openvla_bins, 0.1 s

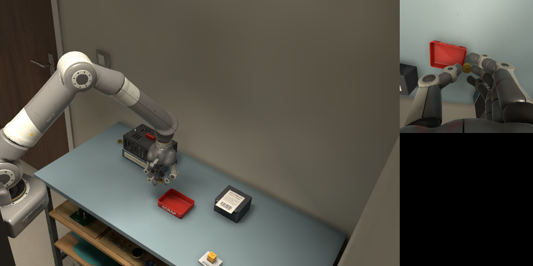R -158 186 1655, -11 80 59, -91 -32 28, 18, tips 0 -21 176, 30 12 177, 0 21 179, -30 12 177. Base. Camera 1272, 9 -81 -58

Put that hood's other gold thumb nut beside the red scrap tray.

126 149 122 127 135 133 6 128 128 128 128 128 128 128 128 128 128 128 128 128 128 128
